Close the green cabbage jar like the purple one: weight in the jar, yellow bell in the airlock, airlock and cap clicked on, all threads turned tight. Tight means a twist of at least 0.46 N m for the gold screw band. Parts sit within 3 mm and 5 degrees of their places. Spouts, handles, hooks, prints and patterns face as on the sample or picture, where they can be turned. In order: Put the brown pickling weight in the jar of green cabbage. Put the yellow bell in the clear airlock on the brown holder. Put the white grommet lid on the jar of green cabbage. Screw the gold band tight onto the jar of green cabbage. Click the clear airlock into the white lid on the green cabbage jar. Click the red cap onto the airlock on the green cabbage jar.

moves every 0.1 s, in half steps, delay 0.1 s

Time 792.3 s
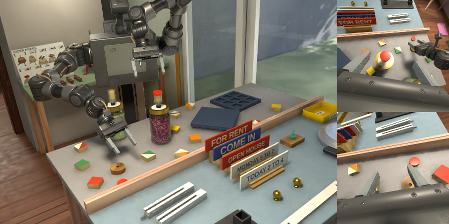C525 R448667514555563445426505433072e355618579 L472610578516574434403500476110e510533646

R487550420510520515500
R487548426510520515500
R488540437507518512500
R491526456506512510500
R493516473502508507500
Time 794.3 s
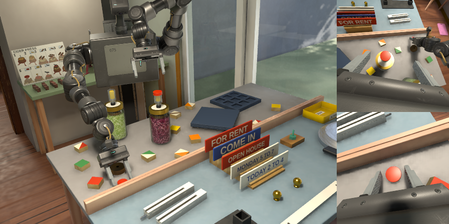C525 R445686491535574443415500448052e387622581 L472610578516574435403500476110e510533646

hold
hold
hold
hold
R498490499
R498474501
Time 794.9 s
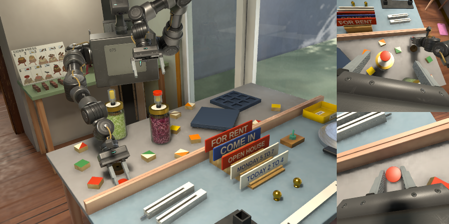C525 R446686491535574443415500448039e387622581 L472610578516574435403500476110e510533646

R496452514500492500500
R494436529500484500500
R481426553500480500500
R473428578502476501500
R469428591502474499500
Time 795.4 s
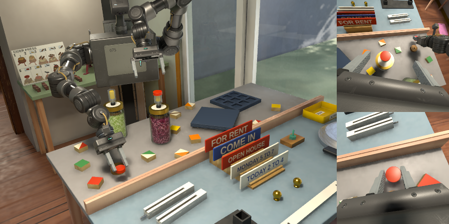C525 R443672499540574446421499439039e373615578 L472611578516574435403500476110e510533646

R469426593502474499500
R469428591500474500500
R469428593500474500500
R470428594502474501500
R469426593502474501500
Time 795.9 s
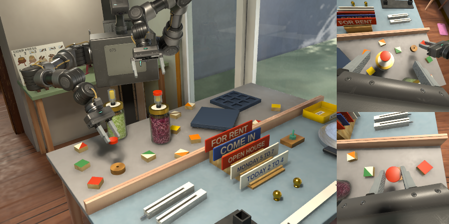C525 R434652525552574457438499422039e343604580 L472610578516574435403500476110e510533646

R469428593502472501500
R468426595502472501500
R469428593502474501500
R469428593502474501500e447454527
R469428593502474501500
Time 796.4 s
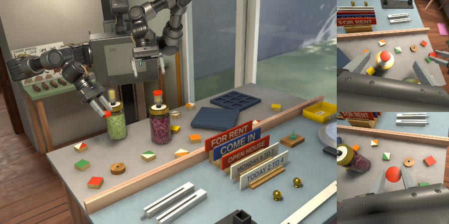C525 R426633548560574470457499410039e327594586 L472610578516574435403500476110e510533646

R469428593502474501500
R468426595502474501500
R469428593502474501500
R468438595502472501500
R469456593502472501500
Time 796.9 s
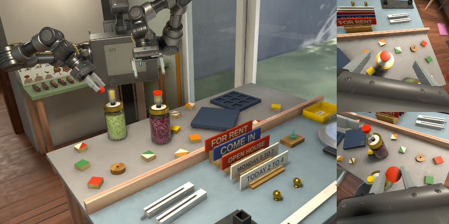C525 R418617569565574483476499403039e318586592 L472610578516574435403500476110e510533646

R471488583502474501500
R474518574502476501500
R482530551502482501500
R489526532502488501500
R496512514
